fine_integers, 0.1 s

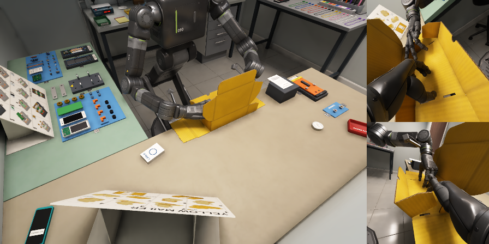R 418 -151 819, -9 56 -82, 57 71 42, 0, tips 55 104 74, 25 81 124, -4 128 123, -18 145 97, -39 124 84. L 465 -4 817, 1 -1 -100, -7 100 -1, 52, tips 15 -13 124, 25 -80 126, 6 -81 126, -10 -40 66, -22 -39 60. Base. Camera 948 -649 1524, -56 40 -73, 58 81 -1
41844,-15108,81867,-7908,-26534,-7815,0,5507,10432,7408,2456,8092,12432,-353,12848,12322,-1790,14536,9740,-3922,12372,8381,46536,-381,81744,-1025,31313,-86,5226,1484,-1328,12428,2457,-8032,12565,597,-8076,12557,-1024,-4013,6584,-2170,-3882,6002,0,0,0

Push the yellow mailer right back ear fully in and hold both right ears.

41259,-14979,81305,-7917,-26347,-7740,0,5519,10468,7431,2415,8158,12479,-328,12906,12324,-1784,14500,9720,-3978,12341,8487,46320,-72,80307,-1007,31443,328,5414,1344,-1422,12431,2531,-8295,12570,646,-8555,12740,-1028,-4021,6580,-2138,-3883,5984,-8,4,1
